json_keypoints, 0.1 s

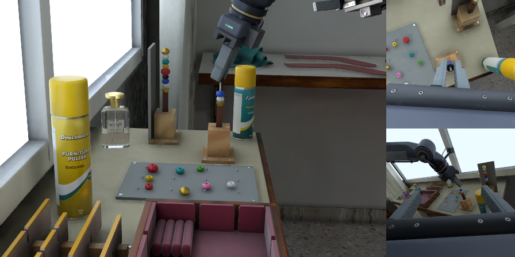R 278 -302 310, 84 54 -7, 50 -82 -28, 110. L 533 -141 174, 35 -17 -92, -44 -90 0, 13. Camera 561 888 374, 2 -96 -29, -100 -3 2
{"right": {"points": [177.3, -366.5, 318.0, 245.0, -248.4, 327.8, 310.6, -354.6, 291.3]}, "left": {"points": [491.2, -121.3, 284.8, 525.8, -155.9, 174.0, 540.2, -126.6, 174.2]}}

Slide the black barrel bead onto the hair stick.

{"right": {"points": [177.2, -366.6, 318.0, 244.8, -248.5, 327.7, 310.5, -354.7, 291.4]}, "left": {"points": [491.2, -121.1, 268.9, 528.6, -150.1, 158.2, 537.4, -132.1, 158.2]}}
